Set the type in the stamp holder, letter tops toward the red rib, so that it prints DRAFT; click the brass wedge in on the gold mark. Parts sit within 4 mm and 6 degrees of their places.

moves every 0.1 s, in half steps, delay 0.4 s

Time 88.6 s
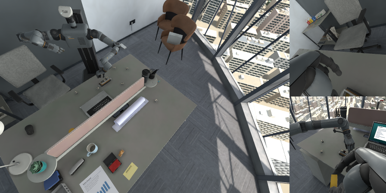C559 R303743520513579560591515461012t517527624i525565625m506545564r486543557e204735544 L395812493495600495597506522029t516485623i526423625m506456575r487460566e436768584

L468500480510464503500
L468500480509464505500
L467500477507462504500
L466502479507462504500
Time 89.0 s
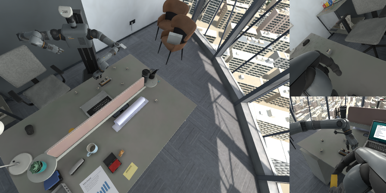C559 R301744519513579560591515461012t517527624i525565625m506545564r486543557e203735546 L386812488495600502586504551029t516485623i526423625m506456575r487460566e436768582

L468502480509464505500
L469502481508464507500
L468502480506462506500
L468504480506462506500
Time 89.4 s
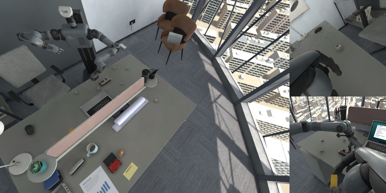C559 R301744519513579560591515461012t517527624i525565625m506545564r486543557e203735545 L380812484492599506571502570029t516485623i526423625m506456575r487460566e434769580

L468504480505464507500
L468504480505464507500
L467504482504464509500
L467506482504464509500e484516484
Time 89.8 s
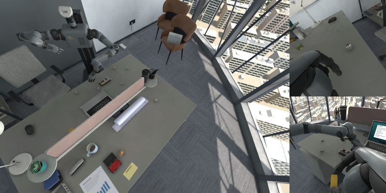C559 R301744519513579560591515461012t517527624i525565625m506545564r486543557e203735545 L372812479485598509546499589029t516485623i526423625m506456575r487460566e432772576

L468506483504462509500
L469504481504462509500
L468506483504464509500
L468506483501464510500
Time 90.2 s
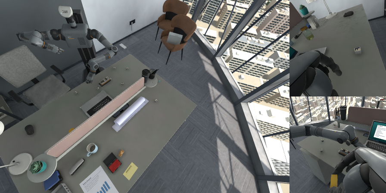C559 R301744519513579560591515461012t517527624i525565625m506545564r486543557e203735545 L364813475476597508521497598029t516485623i526423625m506456575r487460566e428775573

L467506482500464509500
L466508484500462509500
L467510485500462509500
L467510485500464509500
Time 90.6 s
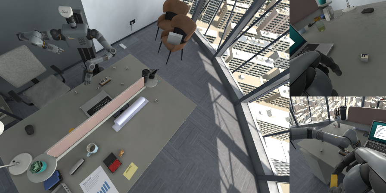C559 R301744519513579560591515461012t517527624i525565625m506545564r486543557e203735545 L357814471468595504495494600029t516485623i526423625m506456575r487460566e423780569

L467510485499464511500
L466510484499464511500
L466510484498464508500
L465510485498464508500
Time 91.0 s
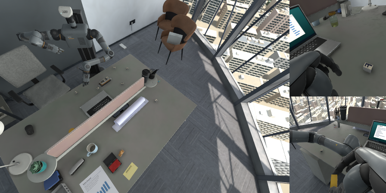C559 R301744519513579560591515461012t517527624i525565625m506545564r486543557e203735545 L351816467463593495471493595029t516485623i526423625m506456575r487460566e416786565

L466512486497462510500e455516482
L466514486495462509500
L467514485493464508500
L465516485493464508500
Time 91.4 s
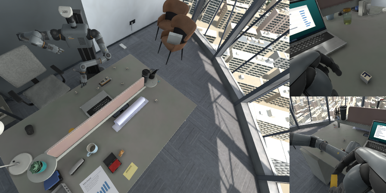C559 R301744519513579560591515461012t517527624i525565625m506545564r486543557e203735545 L343818463459589482444490582029t516485623i526423625m506456575r487460566e407791561

L466518486493464508500
L470520488493464508500
L473522490494468506500
L479520493495472504500
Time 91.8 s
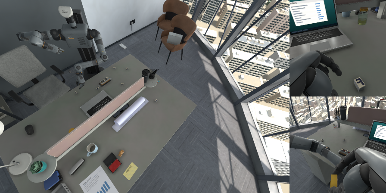C559 R301744519513579560591515461012t517527624i525565625m506545564r486543557e203735545 L336820460459586470427489567029t516485623i526423625m506456575r487460566e396795558

L487516495496480503500
L492510498496488503500
hold
L500502500
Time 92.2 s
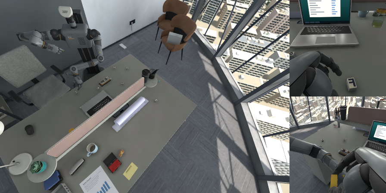C559 R301744519513579560591515461012t517527624i525565625m506545564r486543557e203735545 L330824456464582456412486546029t516485623i526423625m506456575r487460566e384797556

L500500500500500500500
L500500500
Lt501497500i500503500
L500502491
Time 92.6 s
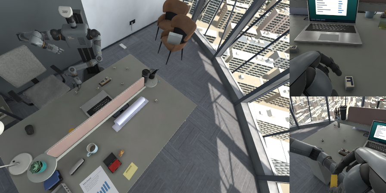C559 R301744519513579560591515461012t517527624i525565625m506545564r486543557e203735545 L328827455467581451408486537029t516485623i526423625m506456575r487460566e379798555

L502506480t501492499i500507499m500500498r500500499e495488488
L501512469t500499500i500501500m500500501r500500501e489482483
L500516462t500494500i499506499m500500499r500500499
L500522470t499502501i500498501m500500501r500500501
L501524485
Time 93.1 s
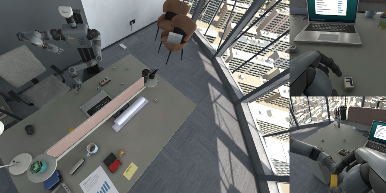C559 R301744519513579560591515461012t517527624i525565625m506545564r486543557e203735545 L328827454467581451408485537026t517483623i526426625m506456575r487460566e379798555

L501520494t500503500
L501514498
hold
hold
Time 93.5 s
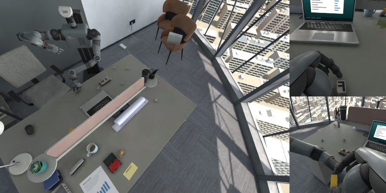C559 R301744519513579560591515461012t517527624i525565625m506545564r486543557e203735545 L328831447467581451408485537021t517480623i526429625m506456574r487460566e376794552

hold
Lt500495500i499506499
hold
Lt500495500i500506500
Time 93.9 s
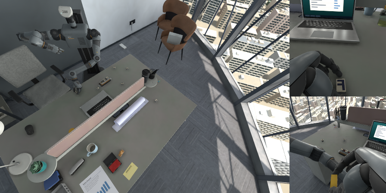C559 R301744519513579560591515461012t517527624i525565625m506545564r486543557e203735545 L328834447467581451408486537024t517482623i526426625m506456575r487460567e375795552

Lt500496500i500504500
Lt500497500i500504500
Lt500497500i500505500
Lt500499500i500502500
Lt501493499i500507498m500500498r500500498
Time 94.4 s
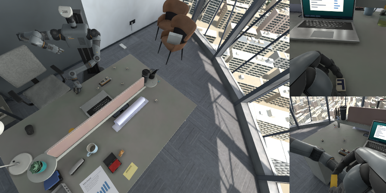C559 R301744519513579560591515461012t517527624i525565625m506545564r486543557e203735545 L328834447467581451408486537017t517477623i525432625m506456575r487460567e375795552

Lt501486497i499512496m500500497r500500497
Lt501485496i499514495
L500496500t502483496i499515495m500500497r500500497
L500490500m500500497r500500497
L504476502m500500497
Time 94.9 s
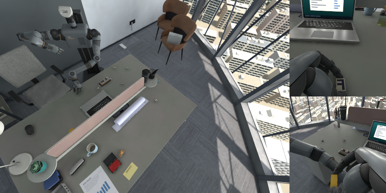C559 R301744519513579560591515461012t517527624i525565625m506545564r486543557e203735545 L328834447467581451408486537013t517475624i525436625m506456574r487460566e375795552

L510462507m500500497r500500497
L521450516
Rt504517495i499486495 L538444526501502498500m500500497r500500497e548502508
L557446538e565506519
